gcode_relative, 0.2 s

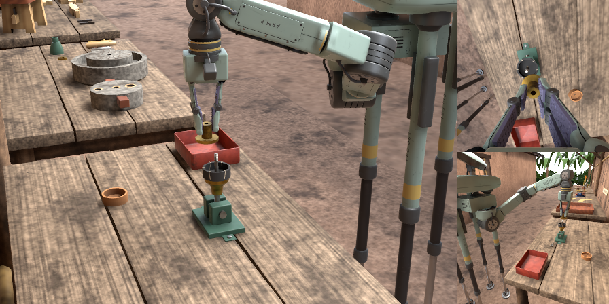R 655 305 219, 0 0 -100, 100 -4 0, 20. Base. Camera 845 1553 666, -17 -91 -38, -98 19 -2

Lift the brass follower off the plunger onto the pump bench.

G91 G1 X23.6 Y-39.7 Z0.2 A0.0 B0.0 C0.0 S16.2
